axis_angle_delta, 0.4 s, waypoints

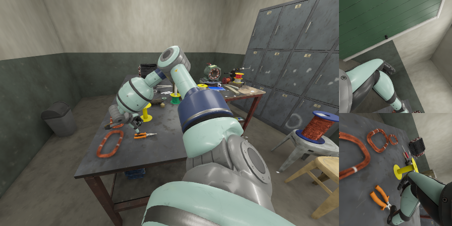R 482 -490 64, -37 -28 -89, 60 -80 1, 31, tips 16 15 107, 16 78 108, 6 43 74, -10 40 66. L 470 66 294, 37 -91 17, -93 -36 10, 96, tips 15 12 123, 21 -106 124, 4 -106 125, -13 -107 122. Camera 87 -81 501, 38 -77 -51, -90 -44 1

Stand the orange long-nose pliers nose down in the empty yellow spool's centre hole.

right position: 0.0 -0.6 -6.7; rotation: -0.56 0.82 -0.05 6.8; gripper: 3.1; thumb: 0.0 0.0 0.0; index: 0.1 -0.1 0.0; middle: 0.0 0.0 0.0; ring: 0.0 0.0 0.0
left position: 0.0 0.0 0.0; rotation: 0.13 -0.99 -0.06 0.1
